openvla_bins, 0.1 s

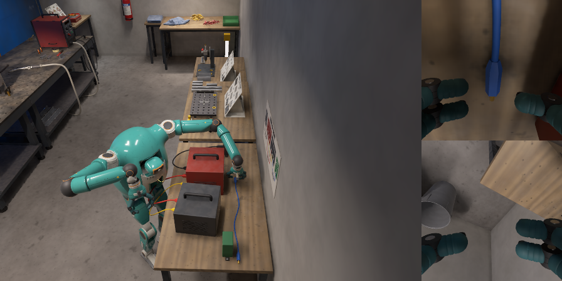R -348 363 1555, 20 92 34, 84 -34 42, 43, tips 0 -30 130, 12 29 131, -12 29 131. L 181 266 2158, 2 57 82, -100 -2 4, 41, tips 0 29 129, 12 -28 131, -12 -29 130. Base. Camera 1565, -1 -80 -60

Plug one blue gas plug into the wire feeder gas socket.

128 128 128 128 128 128 87 128 128 128 128 128 128 128 128 128 128 132 136 127 128 128 67 128 126 127 128 129 127 128 129 127 128 128 128
